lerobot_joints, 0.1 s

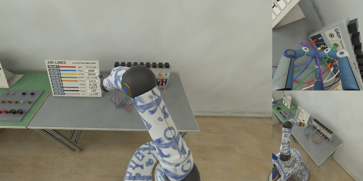R joints -37 38 3 98 92 -30 -6, 632 306 1010, 77 0 -64, 32 -87 38, 8, tips 0 -15 134, 7 4 132, -9 8 135. Torso joints 572. Base. Head 0 48. Camera 19 151 1595, 67 0 -74, 0 -100 0
{"j1.pos": -36.9, "j2.pos": 37.7, "j3.pos": 2.7, "j4.pos": 97.7, "j5.pos": 92.4, "j6.pos": -30.1, "j7.pos": -5.9, "grip.pos": 5, "thumb_x.pos": 0.0, "thumb_y.pos": -15.1, "thumb_z.pos": 134.5, "index_x.pos": 7.4, "index_y.pos": 4.2, "index_z.pos": 131.9, "middle_x.pos": -9.0, "middle_y.pos": 7.9, "middle_z.pos": 135.0, "t1.pos": 571.8, "forward.pos": 0.0, "left.pos": 0.0, "turn_left.pos": 0.0, "pan.pos": 0.0, "tilt.pos": 47.9}

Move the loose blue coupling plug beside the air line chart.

{"j1.pos": -38.0, "j2.pos": 34.9, "j3.pos": 4.3, "j4.pos": 102.0, "j5.pos": 92.7, "j6.pos": -29.5, "j7.pos": -7.5, "grip.pos": 0, "thumb_x.pos": 0.0, "thumb_y.pos": -11.5, "thumb_z.pos": 132.2, "index_x.pos": 7.4, "index_y.pos": 4.2, "index_z.pos": 132.1, "middle_x.pos": -5.7, "middle_y.pos": 3.3, "middle_z.pos": 131.4, "t1.pos": 571.8, "forward.pos": 0.1, "left.pos": 0.0, "turn_left.pos": 0.0, "pan.pos": 0.0, "tilt.pos": 47.9}
